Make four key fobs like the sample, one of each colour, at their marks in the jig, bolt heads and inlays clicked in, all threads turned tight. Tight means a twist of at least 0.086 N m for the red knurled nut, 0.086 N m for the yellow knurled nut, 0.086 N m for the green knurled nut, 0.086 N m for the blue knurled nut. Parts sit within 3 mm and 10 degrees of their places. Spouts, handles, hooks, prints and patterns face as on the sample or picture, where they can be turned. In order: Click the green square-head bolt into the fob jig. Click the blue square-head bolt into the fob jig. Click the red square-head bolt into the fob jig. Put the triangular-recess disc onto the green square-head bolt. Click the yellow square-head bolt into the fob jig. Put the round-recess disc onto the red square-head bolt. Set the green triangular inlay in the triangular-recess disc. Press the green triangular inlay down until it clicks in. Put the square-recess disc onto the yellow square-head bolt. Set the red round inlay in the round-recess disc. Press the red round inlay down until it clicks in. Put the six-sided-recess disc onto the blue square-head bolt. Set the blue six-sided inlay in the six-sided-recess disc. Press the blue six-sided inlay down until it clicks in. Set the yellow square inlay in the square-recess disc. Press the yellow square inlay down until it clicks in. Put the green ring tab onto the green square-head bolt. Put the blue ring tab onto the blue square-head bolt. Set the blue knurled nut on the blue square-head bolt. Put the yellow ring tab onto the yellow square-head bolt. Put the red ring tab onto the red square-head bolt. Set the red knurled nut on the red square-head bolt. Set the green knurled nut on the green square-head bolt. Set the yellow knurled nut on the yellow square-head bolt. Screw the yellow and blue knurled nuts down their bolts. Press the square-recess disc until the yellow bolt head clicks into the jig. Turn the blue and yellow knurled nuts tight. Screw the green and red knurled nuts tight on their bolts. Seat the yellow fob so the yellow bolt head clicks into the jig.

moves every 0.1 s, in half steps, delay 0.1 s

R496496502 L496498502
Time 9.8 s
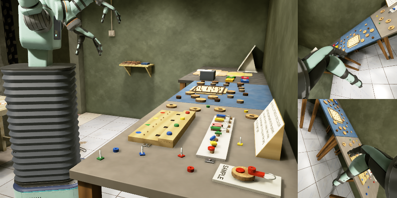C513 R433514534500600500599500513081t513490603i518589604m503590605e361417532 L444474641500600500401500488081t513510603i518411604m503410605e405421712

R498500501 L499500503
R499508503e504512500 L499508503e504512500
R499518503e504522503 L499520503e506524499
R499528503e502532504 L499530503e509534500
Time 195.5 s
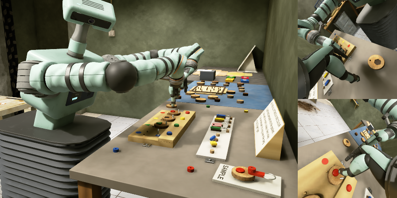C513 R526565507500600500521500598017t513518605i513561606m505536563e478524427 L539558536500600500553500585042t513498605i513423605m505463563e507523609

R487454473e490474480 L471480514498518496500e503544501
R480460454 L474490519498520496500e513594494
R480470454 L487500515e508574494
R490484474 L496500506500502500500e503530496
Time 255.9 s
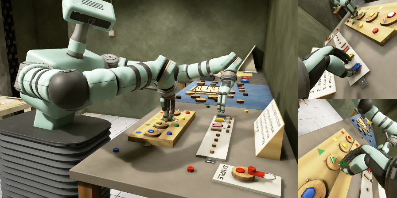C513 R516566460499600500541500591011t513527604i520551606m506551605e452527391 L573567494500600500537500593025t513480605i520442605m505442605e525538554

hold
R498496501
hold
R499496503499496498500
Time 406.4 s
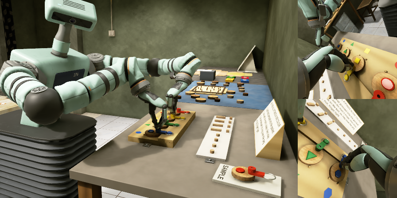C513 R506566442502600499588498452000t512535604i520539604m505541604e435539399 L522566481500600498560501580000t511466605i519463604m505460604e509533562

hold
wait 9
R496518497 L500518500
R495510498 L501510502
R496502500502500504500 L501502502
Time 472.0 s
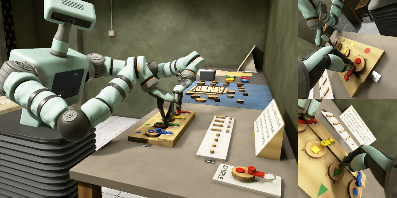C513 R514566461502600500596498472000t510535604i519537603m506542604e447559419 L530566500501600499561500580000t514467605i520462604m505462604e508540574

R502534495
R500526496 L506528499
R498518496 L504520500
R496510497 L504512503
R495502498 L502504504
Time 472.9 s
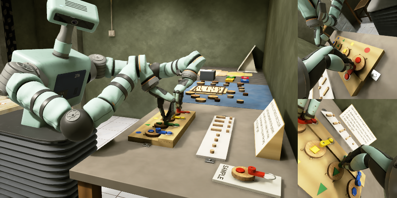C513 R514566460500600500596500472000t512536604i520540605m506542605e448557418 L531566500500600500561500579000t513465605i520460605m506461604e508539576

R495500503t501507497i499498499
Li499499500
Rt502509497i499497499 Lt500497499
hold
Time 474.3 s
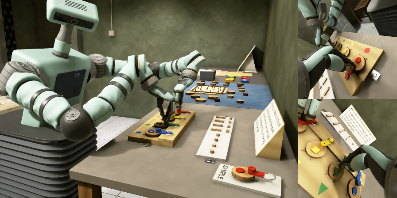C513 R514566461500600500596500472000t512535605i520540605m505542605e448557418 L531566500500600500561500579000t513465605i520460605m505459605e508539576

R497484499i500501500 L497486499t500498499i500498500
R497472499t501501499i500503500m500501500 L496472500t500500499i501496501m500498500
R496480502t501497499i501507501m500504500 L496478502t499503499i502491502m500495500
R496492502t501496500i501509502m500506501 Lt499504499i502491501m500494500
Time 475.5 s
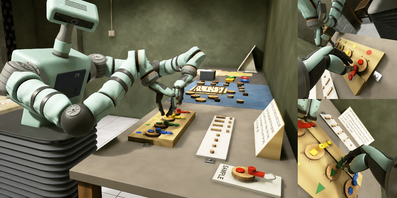C513 R514562461500600500596500472004t513530604i520548606m505547605e449553418 L530561500500600500561500579005t512470604i520452606m505453605e508536576

hold
R496482500500496500500t500496500i500505500m500506500 L498486501500496500500t501504500i500496499m500495500
R493466495500492500500t500490500i500511500m500511500 L499472503500492500500t501510500i500490499m500489500
R486458485500484500500t500485500i500516500m500516500e496492491 L496468506500482500500t501515500i500485500m500484500
R481458474500476500500t500482500i500518500m500517500 L495472509500474500500t500518500i500482500m500482500
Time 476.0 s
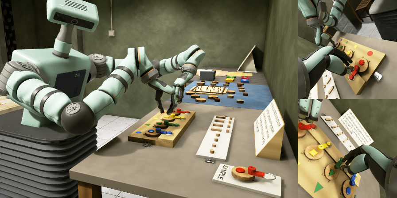C513 R514558460500600500597500474013t513527604i520552606m505552605e449551417 L530559501500600500559500581012t513473604i520448605m505448605e508535576

R473464462500472500500t500486500i500513500m500513500 L498474514500468500500t500514500i500486500m500487500
R468470451500468500500 L498474519500466500500i500492500
R466476448500468500500 L497474521500466500500m500497500
R465480446500468500500e467520474 L498476523500466500500
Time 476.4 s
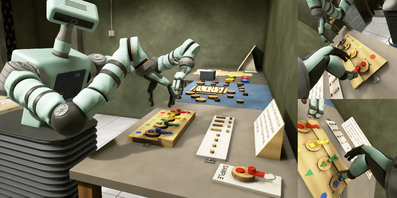C513 R508551452500600500600500495047t513510604i520569606m505569605e444551410 L530553504500600500539500592047t513490604i520430605m506431605e507532584

R465482446498468501500e469520477 L497478526500466500500
R465482446498468501500e469514477 L498480528500464500500
R465482446500468500500e470508479 L498480528500464500500
R466482448500468500500e473506480 L498480528500466500500
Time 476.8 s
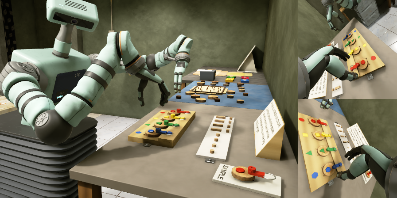C513 R501547440501600500598499520049t513508604i520570606m505570605e436554404 L530549509501600500512500599050t513492604i520430605m506430605e504528593

R470484452500470500500e479502484 L498482528499466503500
R474486459499474503500e482498486 L498484528499466503500
R479488470498482501500 L498484528500470500500
R485492478500488500500 L498486523502474499500
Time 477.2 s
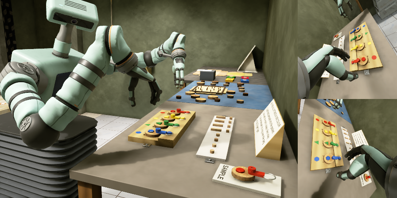C513 R494544430501600500591499542049t513508604i520570606m505570605e430554399 L530545515500600500486500599050t513492604i520430605m506430605e500524602

R490494489 L497490517500480500500
L499492512500486500500
L499496507500492500500
hold
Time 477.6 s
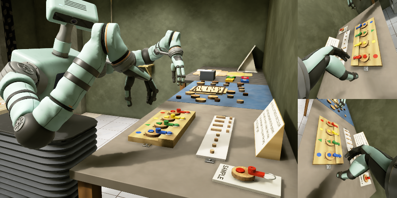C513 R492543427501600500588499547049t513508604i520570606m505570605e428554398 L530543519500600500470500595050t513492604i520430605m506430605e497521606

hold
L497496499
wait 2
L492496484500504500500t500505500i500495500m500495500
L485496465500506500500
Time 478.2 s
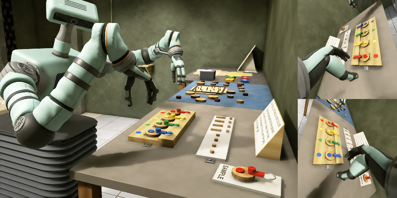C513 R493543427500600500589499546049t513508604i520570606m505570605e428554398 L530543519500600500469500595050t513492604i520430605m506430605e497521606

L480498445500514500500
L476498432500522500500
L473498422500526500500
L471498416499526498500
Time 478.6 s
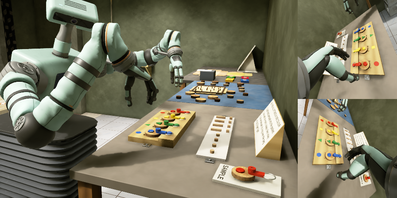C513 R493543427500600500589500546049t513508604i520570606m505570605e428554398 L526543508500600500479500598059t513496604i520425605m506425605e502523597

L468506416499528498500
L470518419500528500500
L476540432500528500500
L481560447497528499500
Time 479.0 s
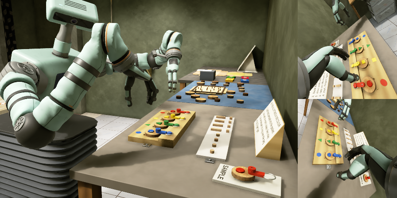C513 R493543427500600500589500546049t513508604i520570606m505570605e428554398 L520545489500600501500499600059t513496604i520425605m506425605e508525580

L487566469497524499500
L492562488498520501500
L497550499500516500500
L498534501499512498500
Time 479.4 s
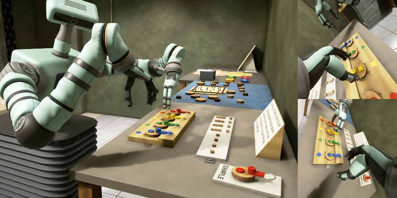C513 R493543427500600500589500546049t513508604i520570606m505570605e428554398 L518560481500600500519500598059t513496604i520425605m506425605e508535572

L498516501
hold
L497496504500500500500
hold
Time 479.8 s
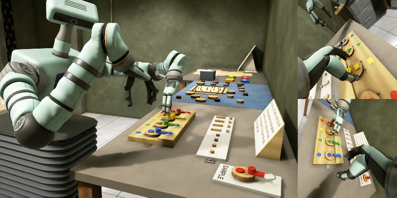C513 R493543427500600500589499546049t513508604i520570606m505570605e428554398 L518565481500600500524500597059t513496604i520425605m506425605e508539572

hold
L498500501
L499506503
L499512503
L497516504
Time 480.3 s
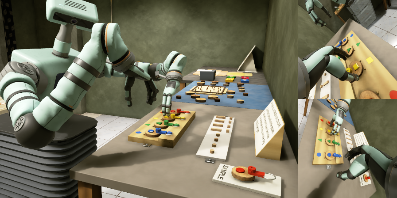C513 R493543427500600500589499546049t513508604i520570606m505570605e428554398 L518566481500600500524500597059t513496604i520425605m506425605e508539572

L497516504
L499514503
L499510503
L500506504
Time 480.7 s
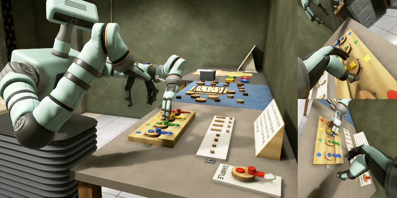C513 R493543427500600500589499546049t513508604i520570606m505570605e428554398 L518570482500600500524500597059t513496604i520425605m506425605e508542573

L498502505
L498500505
L501498506
hold
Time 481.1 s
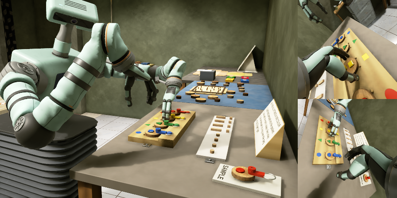C513 R493543427500600500589499546049t513508604i520570606m505570605e428554398 L518571482500600500524500597059t513496604i520425605m506425605e508543573

L499496503
L497496504
hold
hold
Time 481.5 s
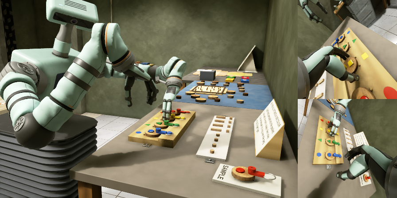C513 R493543427500600500589499546049t513508604i520570606m505570605e428554398 L518571483500600500524500597060t513496604i520425605m506424605e508543574

hold
hold
L499496503
hold
L499496503
L499496503
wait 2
L499496503
L500496504
Lm499502500
hold
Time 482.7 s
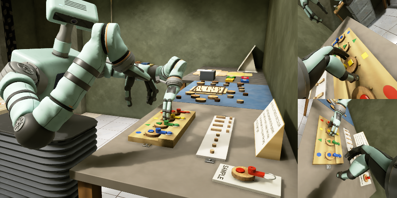C513 R492543426500600500589499546049t513508604i520570606m505570605e428554398 L518571483500600500524500597061t513497604i520424605m505423605e508543574

hold
L498498505
L499500507m500503500
Li500502500
L500500504m501505500
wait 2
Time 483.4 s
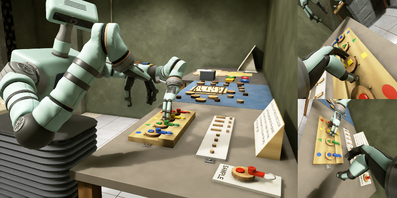C513 R492543426500600500589499546049t513508604i520570606m505570605e428554398 L518571484500600500524500597062t513497604i520423605m506422605e507543575

L499500507i500503501m500506501
Li499504501
L500500509m500507500
Li499505500m500508500
hold
Li499506500m500510499
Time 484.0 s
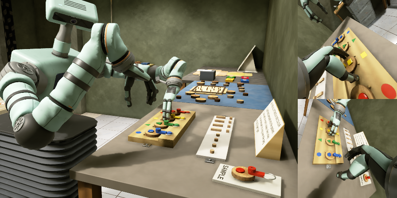C513 R492543426500600500589499546049t513508604i520570606m505570605e428554398 L518571484500600500524500597062t513497604i520422605m505421606e507543575

hold
Li499506500m500510499
Li499507500m500511499
hold
L501500511m500511499
L502502513i499507501m500512499
R500496504
hold
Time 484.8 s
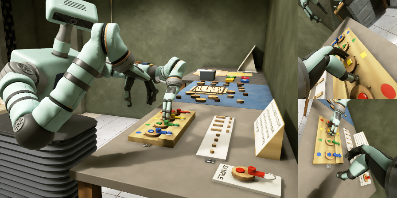C513 R492543426501600500589499546049t513508604i520570606m505570605e428554398 L518571484500600499524500597062t513497604i520423605m505422605e507543576

Li499508500m500513498
Lm500514498
hold
hold
L502500508i499508500m500515498
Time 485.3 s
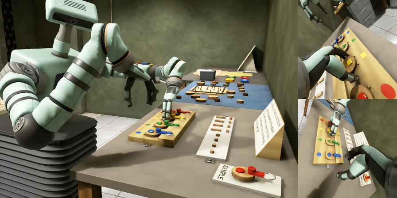C513 R492543426501600500589499546049t513508604i520570606m505570605e428554398 L518571484500600499524501597061t513497604i520424605m505422605e507543576

L502498504
L500498500i499508501
L499498498m499514499
L498498496
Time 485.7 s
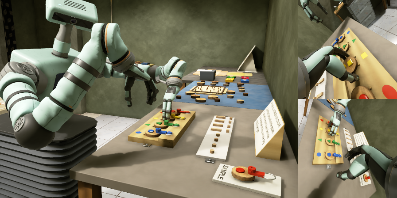C513 R493543426500600500589499546049t513508604i520570606m505570605e428554398 L518571483500600500524500597058t513497604i520427606m506426605e507543574

L498496496i499504500
L499492498i499501500m500508499
L498488501i499499500m500506500
L498482501i500496500m500503500
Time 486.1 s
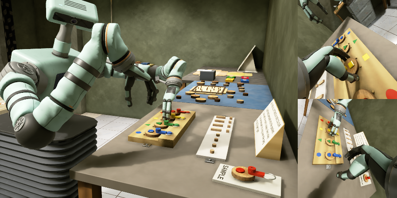C513 R493543427500600500589499546049t513508604i520570606m505570605e428554398 L518571482500600500524500597053t513497604i519431606m505431605e508542573

L498478501i501495499m500501500
L498474501m500498500
L498470501m500493500
L498474501i500498500m500492500
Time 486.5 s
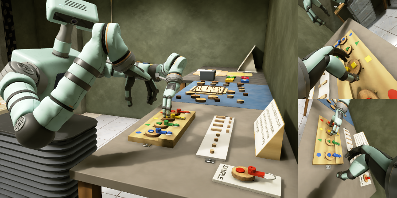C513 R493543427500600500589499546049t513508604i520570606m505570605e428554398 L518567482500600500524500597055t513497604i520426605m505433605e508540572

L498480501
L498488501
hold
hold
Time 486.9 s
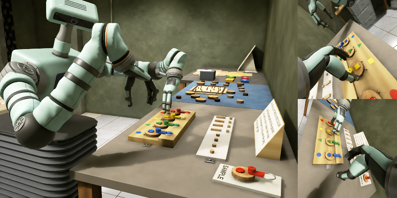C513 R493543427500600500589499546049t513508604i520570606m505570605e428554398 L518563481500600500524500597060t513497604i520424605m505425605e508538572

L501498502t500496500i500503500m500503500
L504498500500502500500t500491500i500509500m500509500
L508500498500504500500t500487500i500512500m500512500
L511500495500504500500t500488500i500512500m500512500
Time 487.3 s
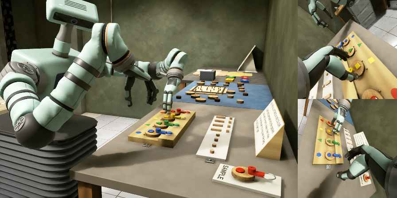C513 R493543427500600500589499546049t513508604i520570606m505570605e428554398 L519563481500600500525500597049t513491604i520430605m505430605e508538571

L509500496500504500500t500499500i500502500m500502500
L504500500t500494499i500503499m500502499
L501498502t499500500i500502500m500502500
Lt500497500i500504500m500504500
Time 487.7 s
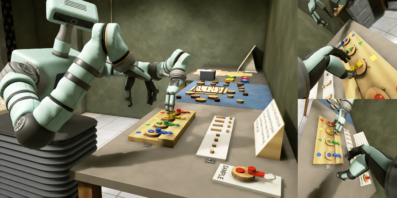C513 R493543427500600500589499546049t513508604i520570606m505570605e428554398 L521564480500600500527500596032t513483604i520438605m505438605e508538569

Lt500497501i500504501m500504501
Lt500496500i500501500m500501500
Lt501486497i500506499m500506498
Lt500497499i500503499m500502499
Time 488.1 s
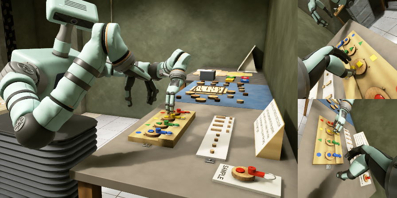C513 R493543427500600500589499546049t513508604i520570606m505570605e428554398 L521564480500600500527500596023t513478604i520441605m505442605e508538569

Lt501491498i500506499m500505499
Lt500506501i500498500m500498501
Li500498501
Li500497501
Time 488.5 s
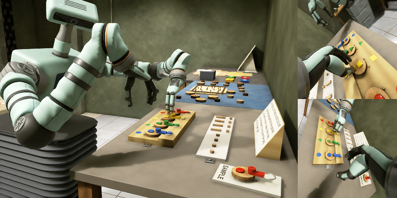C513 R493543427500600500589499546049t513508604i520570606m505570605e428554398 L521564480500600500527500596018t513475603i520444605m505444604e508538569

hold
hold
L498502501
L498508501
L498512501
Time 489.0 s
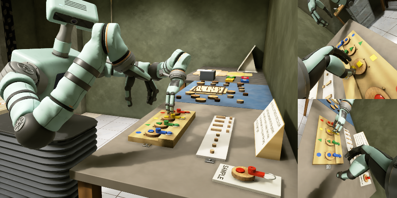C513 R493543427500600500589499546049t513508604i520570606m505570605e428554398 L521564480500600500527500596025t513479604i520442605m505442605e508538569

L498514501
L498512501
L498508501
L498506501
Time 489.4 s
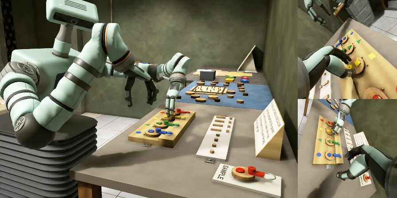C513 R493543427500600500589499546049t513508604i520570606m505570605e428554398 L521568480500600500527500596025t513479604i520442605m505442605e508541569

L499504503
L499502503500502500500
L498502501500506500500
L496500502500508500500
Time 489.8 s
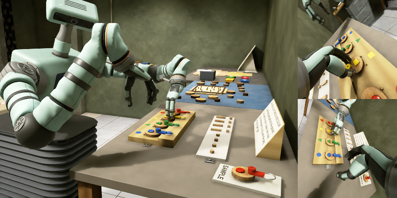C513 R493543427500600500589499546049t513508604i520570606m505570605e428554398 L521569480500600500528500596025t513479604i520442605m505442605e508541569

L496500502500508500500
L499500503500508500500
L499502503500508500500t499500501
L499502503500506500500
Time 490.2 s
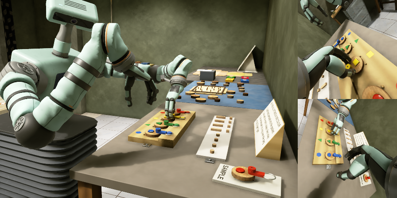C513 R493543427500600500589499546049t513508604i520570606m505570605e428554398 L521569480500600500534500594025t513480604i520442605m505442605e508542568

Li501499500
Lt499500500
hold
hold
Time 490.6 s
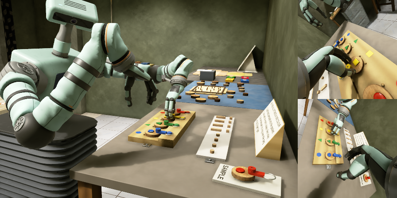C513 R493543427500600500589499546049t513508604i520570606m505570605e428554398 L521569480500600500536500593025t513479605i520442605m505442605e508542568

L498504501m500500501
L498508501500502500500
L499512503
L499518503m501499501
L499520503
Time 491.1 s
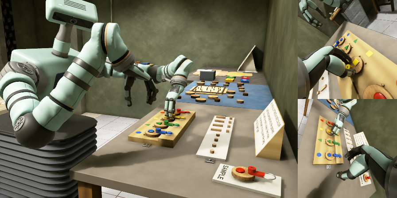C513 R492543427501600500589499546049t513508604i520570606m505570605e428554398 L521569480500600500537500593025t513480605i520442605m505443605e508542568

L501524502500500500500
L501526502i499500500m500498500
L501528502t500499500
hold
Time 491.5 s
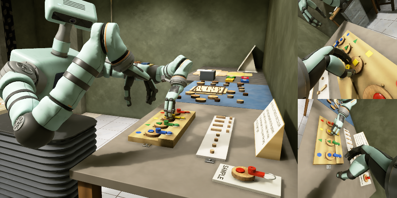C513 R492543427501600500589499546049t513508604i520570606m505570605e428554398 L520569480501600500537500593025t512480604i520442605m505443605e508542568

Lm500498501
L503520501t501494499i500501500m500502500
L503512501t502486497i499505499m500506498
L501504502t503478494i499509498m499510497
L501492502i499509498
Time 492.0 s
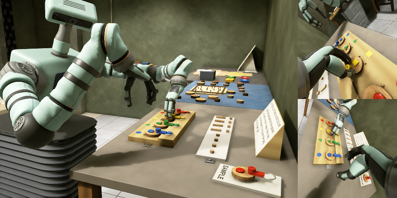C513 R492543427500600500589499546049t513508604i520570606m505570605e428554398 L520569480500600500537500593023t512478604i520443605m506443605e508542567

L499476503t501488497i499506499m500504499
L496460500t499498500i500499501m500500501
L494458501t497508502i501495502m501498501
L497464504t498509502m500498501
